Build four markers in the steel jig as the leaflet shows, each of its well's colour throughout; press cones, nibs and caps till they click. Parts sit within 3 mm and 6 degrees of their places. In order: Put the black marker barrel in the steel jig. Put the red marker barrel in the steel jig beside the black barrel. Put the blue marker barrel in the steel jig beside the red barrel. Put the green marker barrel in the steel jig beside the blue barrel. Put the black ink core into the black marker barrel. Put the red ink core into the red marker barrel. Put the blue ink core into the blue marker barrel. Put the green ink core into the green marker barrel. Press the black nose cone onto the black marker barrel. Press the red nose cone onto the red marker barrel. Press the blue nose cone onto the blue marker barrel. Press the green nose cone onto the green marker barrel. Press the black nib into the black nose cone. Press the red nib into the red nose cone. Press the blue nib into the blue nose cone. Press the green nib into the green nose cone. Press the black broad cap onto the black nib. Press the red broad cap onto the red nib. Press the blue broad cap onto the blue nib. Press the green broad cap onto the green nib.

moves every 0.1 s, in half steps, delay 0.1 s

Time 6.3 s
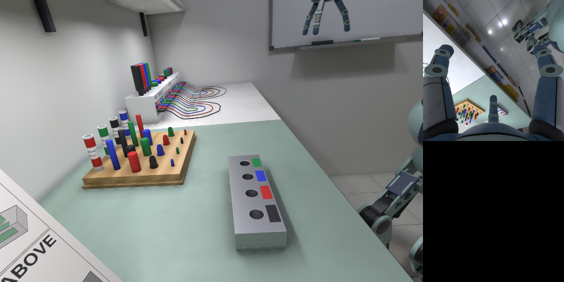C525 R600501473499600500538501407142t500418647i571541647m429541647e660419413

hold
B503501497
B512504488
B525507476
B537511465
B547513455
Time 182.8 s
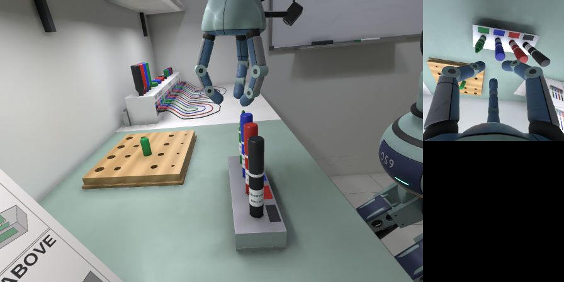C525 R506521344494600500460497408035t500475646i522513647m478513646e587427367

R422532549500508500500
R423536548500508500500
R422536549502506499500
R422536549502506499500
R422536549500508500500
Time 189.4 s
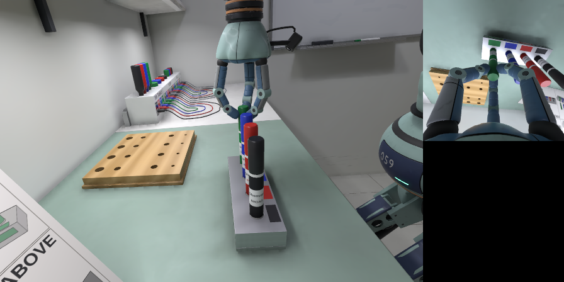C525 R512532353496600499463497407015t500484645i513507646m486508645e588426369

R500504500
R500498500
hold
R500500500
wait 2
Rt500506498i492495496m508496497
R500500500t500502499i497498499m503499499
Rt500499500i501501500m499500500
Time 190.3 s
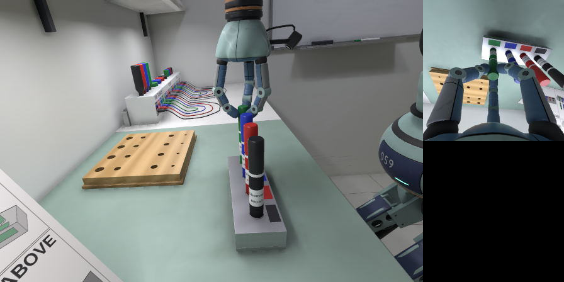C525 R512532352496600499463498407016t500484646i513507646m486508646e588426369

R500500500t500497500i503502500m497502500
R498498501t500495500i504502500m496502500
R498492501t500484500i515509500m486508500
R500474500t500487500i513508500m488507500
R506454499t500491500
R515434499i504502500
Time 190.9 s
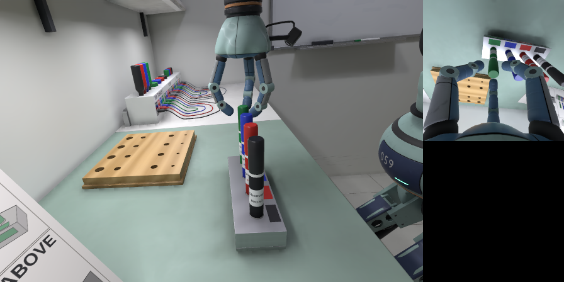C525 R512530353496600499463498407037t500472646i522513646m477513646e589425370

R529422499
R544422499
R555430498
R561444497
R562456499m500500501
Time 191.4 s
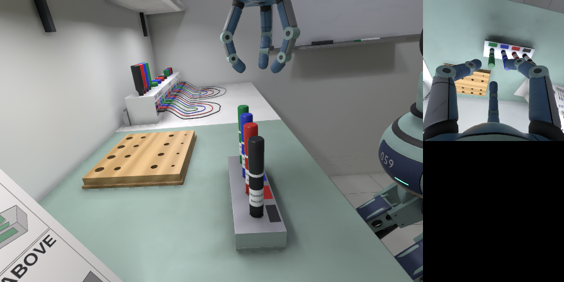C525 R522510352496600499463497407050t500467646i528516646m471517646e604419373

R551470500
R537482498
R517492498
hold
R500500500
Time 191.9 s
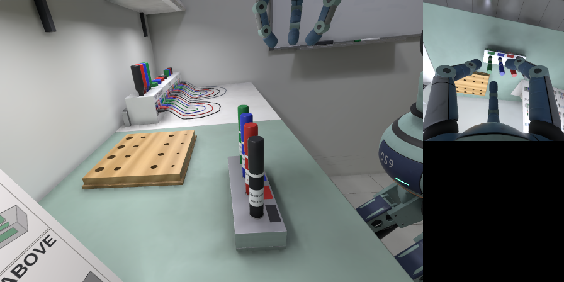C525 R533502352496600499463497407050t500467646i528516646m471517647e616416376

hold
hold
hold
hold
hold
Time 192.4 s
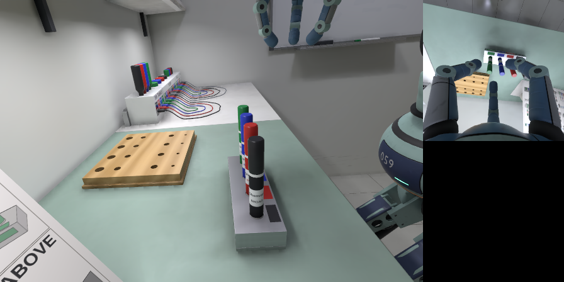C525 R534502352496600499463498407050t500467646i528516646m471517647e616416376

hold
hold
hold
hold
hold
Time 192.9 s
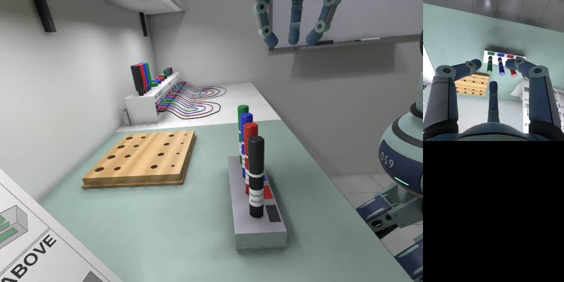C525 R534502352496600499463498407050t500467646i528516646m471517647e616416376

done
